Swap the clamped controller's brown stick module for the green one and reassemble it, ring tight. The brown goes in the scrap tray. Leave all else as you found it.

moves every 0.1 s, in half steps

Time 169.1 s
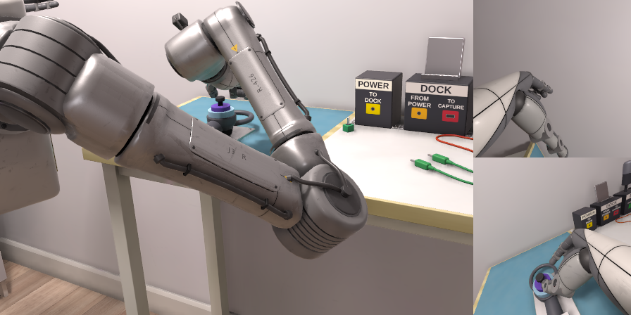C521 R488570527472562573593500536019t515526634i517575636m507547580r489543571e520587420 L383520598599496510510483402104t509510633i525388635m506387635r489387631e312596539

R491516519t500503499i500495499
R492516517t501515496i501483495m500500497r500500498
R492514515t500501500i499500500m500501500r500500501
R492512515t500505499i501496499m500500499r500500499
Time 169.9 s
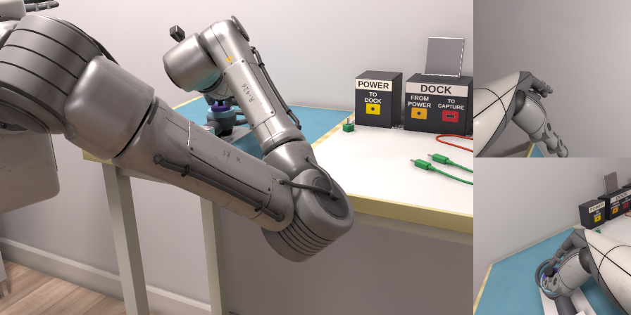C521 R485576533471562573593500536014t515529634i516572635m507547580r489543571e516591424 L383520598599496510510483402104t509510633i525388635m506387635r489387631e312596539

hold
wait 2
Rt501504500i500497500
Rt501506500i500495500
Ri500495500
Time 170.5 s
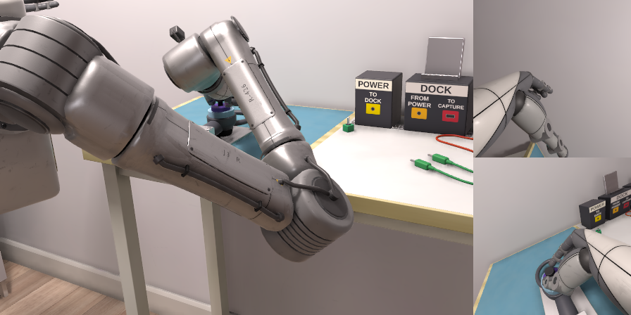C521 R485576534471562573593501536010t515532634i517569636m507547580r489543571e516591424 L383520598599496510510483402104t509510633i525388635m506387635r489387631e312596539

Rt500500499i500495500
Rt500499500i501495500
Ri501495500
Rt501508498i501494498m500500499
Rt502518495i502486495m500500497r500500497
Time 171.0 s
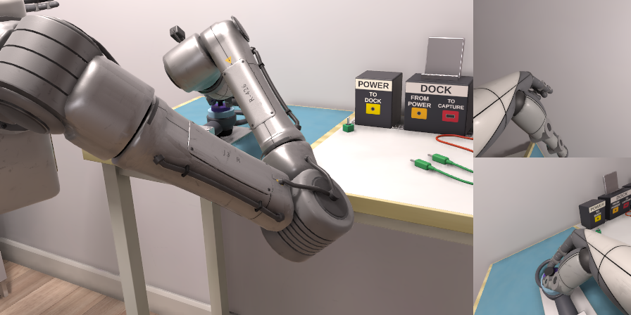C521 R486576534471562573593501536008t515531634i517564636m507547580r489543571e516591424 L383520598599496510510483402104t509510633i525388635m506387635r489387631e312596539

Rt502520494i502484494m500500496
Rt502520494i503483493r500500497
Rt502520494i503482493m500500497r500500497
Rt502520494m500500497r500500497
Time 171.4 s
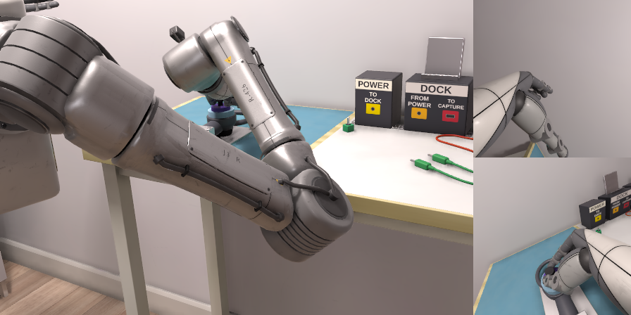C521 R485576534471562573593501536006t516534634i517563635m507548575r489543567e516591424 L383520598599496510510483402104t509510633i525388635m506387635r489387631e312596539

Rt502521493i503481493m500500497r500500497
Rt502521493m500500497r500501497
Rt502522493i503480492m500500497r500501497
Rt502522492i504479491m500500497r500501497
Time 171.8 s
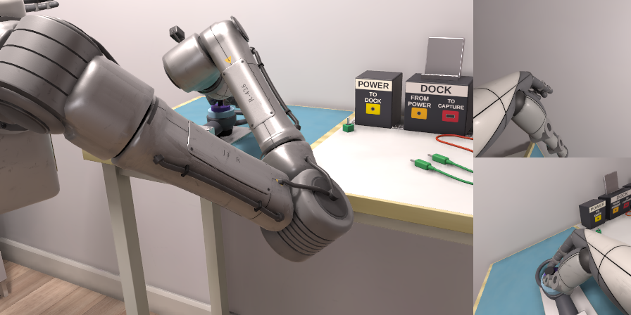C521 R485576534471562573593500536006t516534634i517563635m507548572r489544563e516591424 L383520598599496510510483402104t509510633i525388635m506387635r489387631e312596539

Rt502523492m500500497
Rt502524492i504478491m500500497r500501498
R499486496t503524491m500501498
R499474496t503525491i504477490r500502499
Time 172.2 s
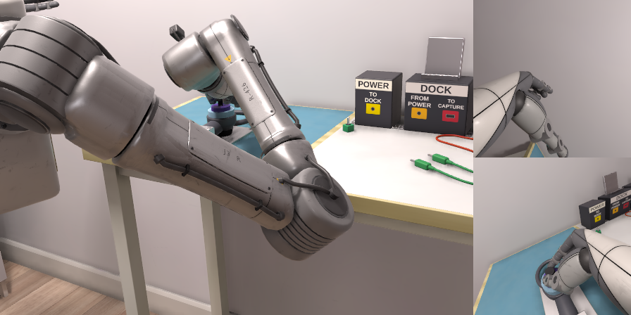C521 R485575534471562573593501536006t516534634i517563635m507548568r489546560e516590425 L383520598599496510510483402104t509510633i525388635m506387635r489387631e312596539

R499466498t503527490i505475489
R499468496t503529488i505472487m500500499
R499482496t504531487i506471486
Rt504530488
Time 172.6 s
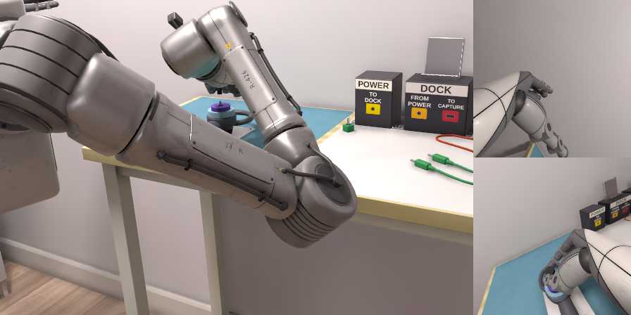C521 R485570534471562573593500536005t516535634i517563635m507549567r489547560e518587427 L383520598599496510510483402104t509510633i525388635m506387635r489387631e312596539

Rt503530488
Rt504530488
R501496498t503527489i505474488
R507486496t502523492i504478491e501498502
R519476493t502520493i503481492e508492498
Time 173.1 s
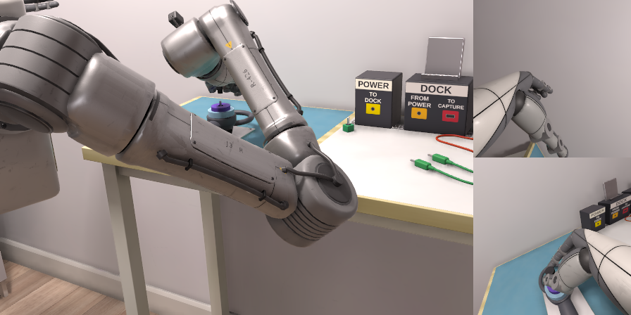C521 R486569534471562573593500536005t516534634i517563635m507549567r489547560e518587428 L383520598599496510510483402104t509510633i525388635m506387635r489387631e312596539

R544480486t502517495i503483494e518490474
R573492480t502516495i503484494e523490448
R592502474t501514496i502486495e524494429
R596508473t501514496e519496426
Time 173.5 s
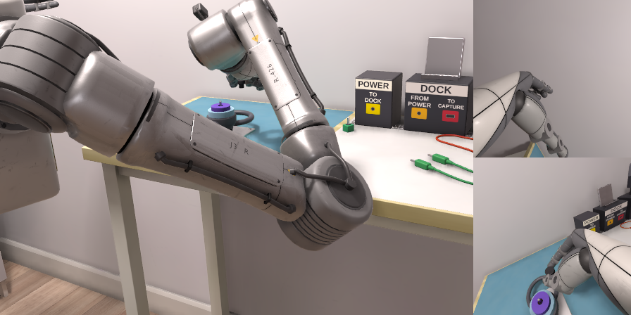C521 R499567530471562573593501536006t516534634i517564636m507549567r489547560e522585419 L383520598599496510509483402104t509510633i525388635m506387635r489387631e312596539

R581524477502500499500t501513496i502487495
R558540484t501513497i502488496
R530560489t501512497
R513570494t501512496
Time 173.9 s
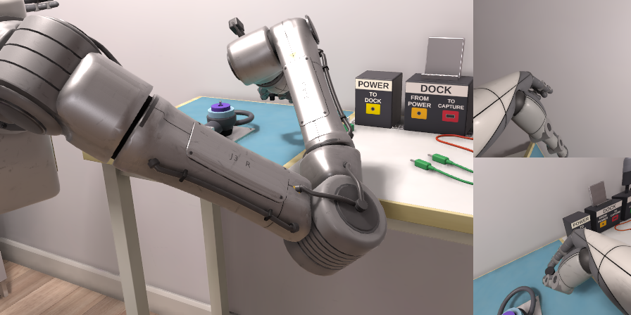C521 R512575527471562573593500537006t516534634i517564635m507549567r489547560e522587407 L383520598599496510510483402104t509510633i525388635m506387635r489387631e312597539

R503572495
R501568496t501512496e471538479
R499558498t501512497i502489496
R499546498t501512497
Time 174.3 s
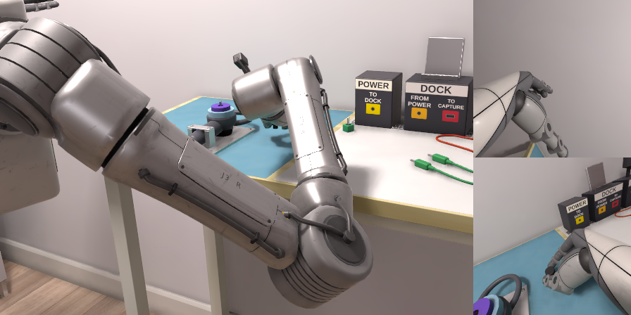C521 R513588527471562573593500536006t516534634i517564635m507549567r489547560e517594401 L383520598599496510510483402104t509510633i525388635m506387635r489387631e312597539

R499528498t501512497
R499514498
R499504498
hold
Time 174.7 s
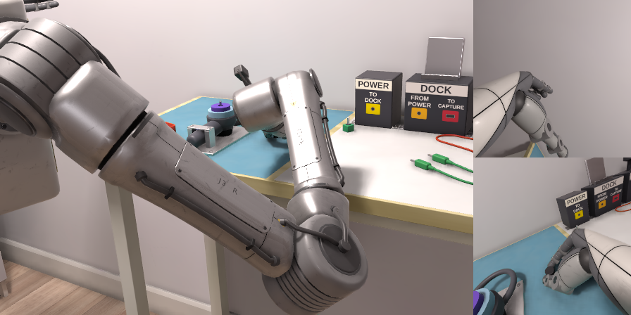C521 R513593527471561574593500536006t516534634i517564635m507549567r489547560e516596400 L383520598599496510510483402104t509510633i525388635m506387635r489387631e312597539

hold
Rt501506499i501494499
Rt500499500i500499500
Ri500500499
Rt500499500i500500499
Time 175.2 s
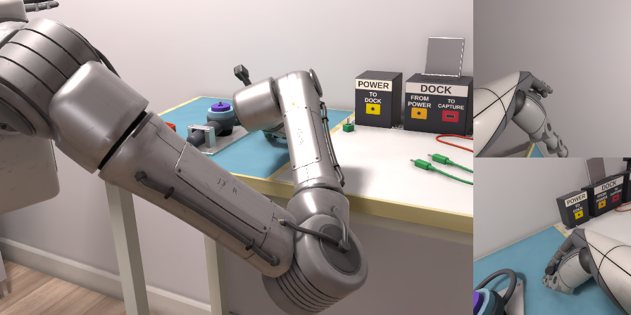C521 R513593527471561574593500536007t516533634i517566636m507549567r489547560e516596400 L383520598599496510510483402104t509510633i525388635m506387635r489387631e312597539

Rt500499500i500501500
R499500496t500498500
R500490494t499494500i499504500m500500501
R502472491496502499500t498488500i499510499m500500502r500498505
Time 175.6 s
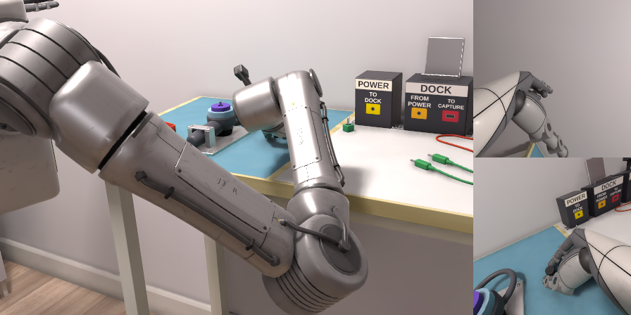C521 R513593527471561573593500536011t515531634i517568636m507549568r489547560e516596400 L383520598599496510510483402104t509510633i525388635m506387635r489387631e312597539

R498440494481512499500t498487500i499513500m500499508
R491414498465524500500t498489500i499512500m500500506r500499506
R481402505446538499500t499491500i500510500m499500507r500499506
R470404512435544499500t498491500i500510500m499499506r500499505e546338693
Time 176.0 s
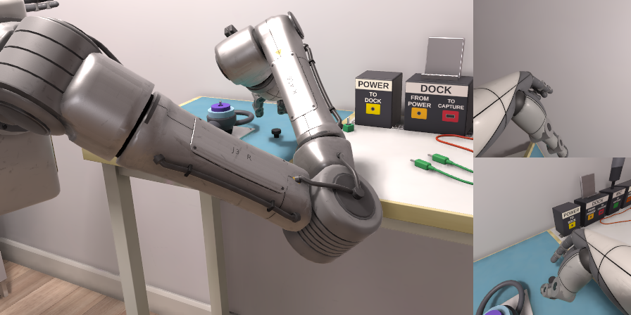C521 R512579526482577562598507520033t513517634i516584635m507548575r489545568e524582419 L383520598599496511510483402104t509510633i525388635m506387635r489387631e312597539

R457426518437540499500t498490500i500510500r500499503e544286666
R452452515447534496500t498490500i500510500r500499502e529258627
R458470512453532496500i500507500e501266601
R456478512454534500500e463292604 Le501498498
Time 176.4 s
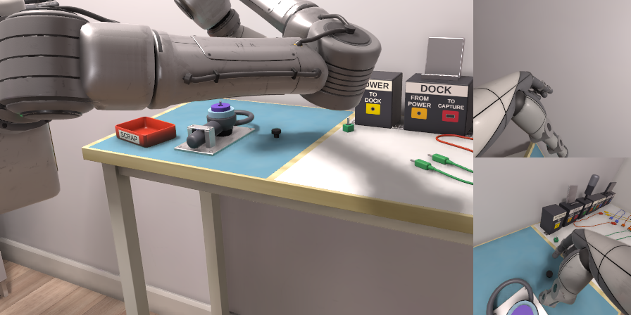C521 R504570529495594535600508494049t511506634i516595635m506547580r489543571e529537447 L383520599599496511510483402104t509510633i525388635m506387635r489387631e312596539

R445486519447548502500e416314623
R440492523447566504500e381346631
R453492519468586505500e384392605
R472496510488600503500e412442570
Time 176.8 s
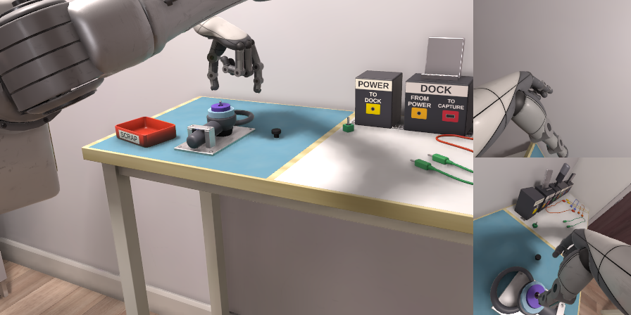C521 R493569532500600501585501447052t511504634i516597635m506547580r489543571e510506470 L383521599599496511510483402104t509510633i525388635m506387635r489387631e312596539

R485500500498606501500e438476546
R491502498500606500500e456496535
R490502501500606500500e472510525
R488502501500606500500e483512515
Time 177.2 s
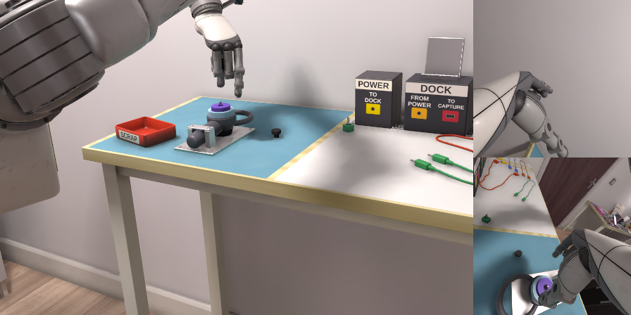C521 R490569533501600500525500403052t511504634i516597635m506547580r489543571e500503478 L384520598599496510510483402104t509510633i525388635m506387635r489387631e312596539

R490504501501606502500e499510502
R492504500502606501500e520518490
R492502500502606501500
R489504499501606502500
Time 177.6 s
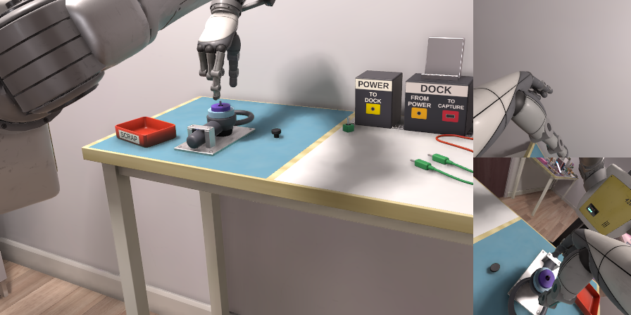C521 R488570534501600500452501413052t511504634i516597635m506547580r489543571e504506476 L383520598599496510510483402104t509510633i525388635m506387635r489387631e312596539

R489506499501606502500
R487506499501608502500
R487506499502608501500
R487504497502602501500
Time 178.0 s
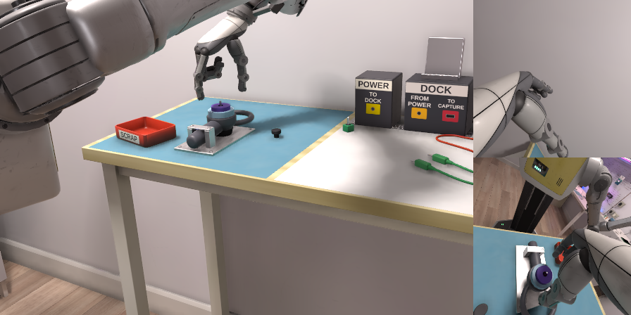C521 R486572534502600499404502470052t511504634i516597635m506547580r489543571e517507463 L383520598599496510509483402104t509510633i525388635m506387635r489387631e312596539

R489502497503578503500
R491500498503552503500
R496500499503526503500
hold
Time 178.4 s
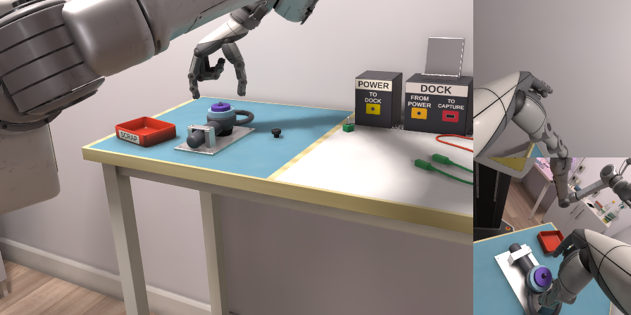C521 R484572534501600500401501511052t511504634i516597635m506547580r489543571e523505453 L383520598599496510510483402104t509510633i525388635m506387635r489387631e312596539

hold
R501498498500500500500
hold
hold
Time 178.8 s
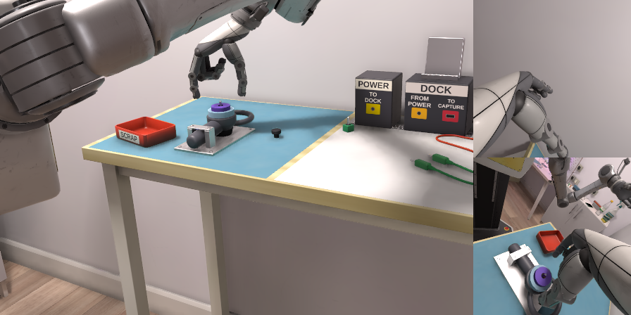C521 R484572534500600500401500512052t511504634i516597635m506547580r489543571e523505453 L383520598599496510510483402104t509510633i525388635m506387635r489387631e312596539

R499506496t500502500i500498500
R499514496t501504500i500495500
R498524499t501505500i500495500
R498528499t501504500i500495500
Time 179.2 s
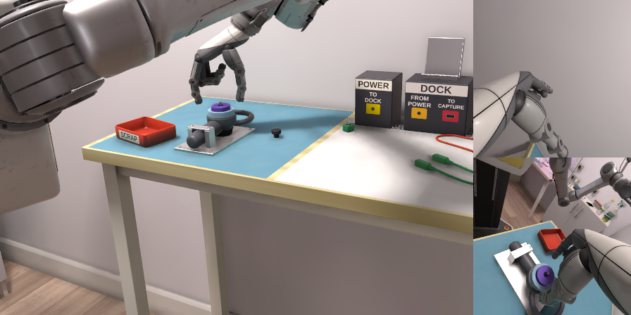C521 R484576535500600500401500512045t512508634i516592635m506547580r489543571e524507453 L383520598599496510510483402104t509510633i525388635m506387635r489387631e312596539

R499528498t501504500i500495500
R499522498t500504500i500495500
R499516498t500504500i500495500
R499510496t500503500i500495500
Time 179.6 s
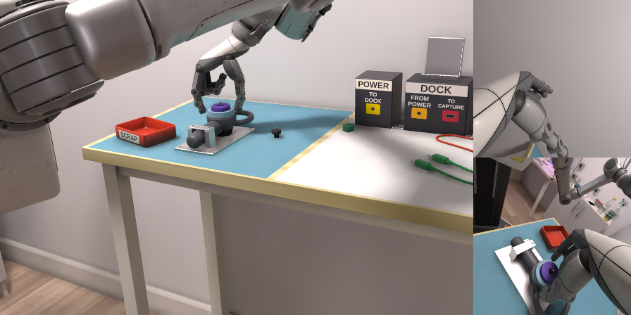C521 R484581535500600500401500512038t512512634i516586635m506547580r489543571e524510454 L383520598599496510510483402104t509510633i525388635m506387635r489387631e312596539

R499504496t500503500i500495500
Rt500498500i500495500
Ri500495500
Rt500499500i500499500
Rt500512499i501489498m500500499r500501498
Rt502524497i503478495m501500497r500500497
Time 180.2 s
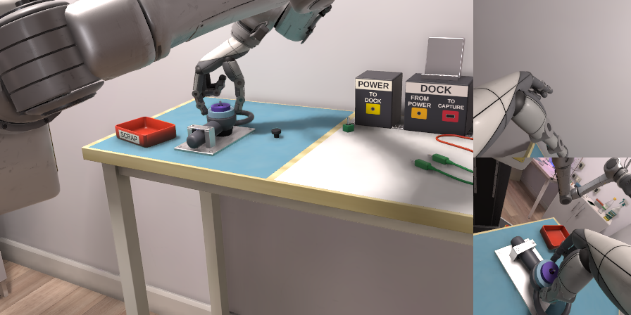C521 R484581535500600500401500512035t512513634i516581635m506547579r489543571e524510454 L383520598599496510510483402104t509510633i525388635m506387635r489387631e312596539

Rt502532494i504470491m501500496r500500497
Rt502530494r500500497
Rt502532493i503468490m500500497r500500497
Rt502532493m500500497r500500497
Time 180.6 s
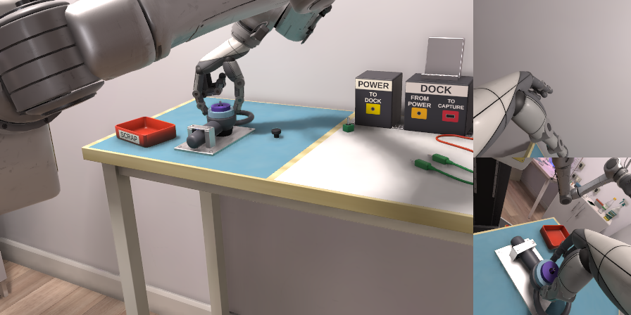C521 R484581535500600500401500512032t513515634i516579635m507547575r489544567e524510454 L383520598599496510510483402104t509510633i525388635m506387635r489387631e312596539

Rt502532493m500500497r500500497
R499498498500492500500t502532493m500500497r500501497
R500498500500478500500t502532493m500500497r500501497
R502498499500456500500t502532493m500500497
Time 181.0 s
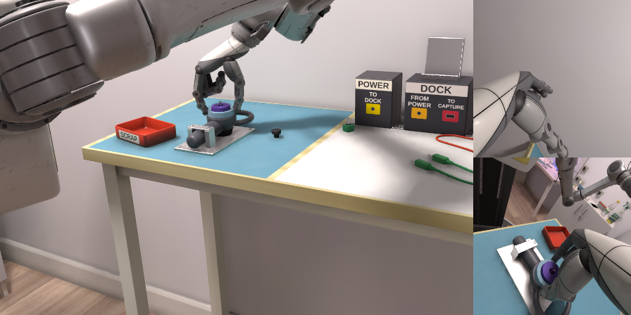C521 R484581534500600499400500505032t513515634i515579635m507547571r489544563e523511456 L383520598599496510510483402104t509510633i525388635m506387635r489387631e312596539

R501498498502436499500t502532493m500501497r500501498
R502498499502414499500t502531493
R502498499500396500500t501531493m500501499r500501499
R500498500499388498500t501531493r500501499
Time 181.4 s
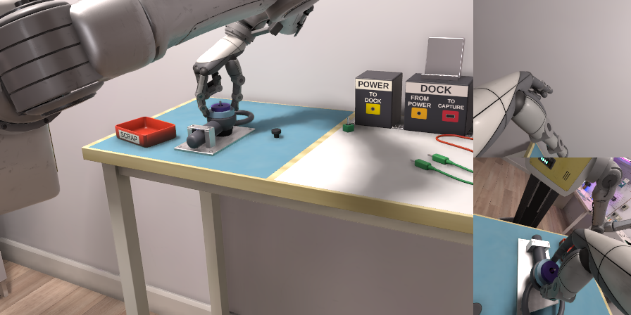C521 R484581534500600501409500458032t513516634i515580635m507548568r489545561e514514469 L383520598599496510510483402104t509510633i525388635m506387635r489387631e312596539

R499498498499388498500t501530493
R499498498499388498500t501530493
R499498498499386498500t501530493
R499498498499386498500t501530493e443456533
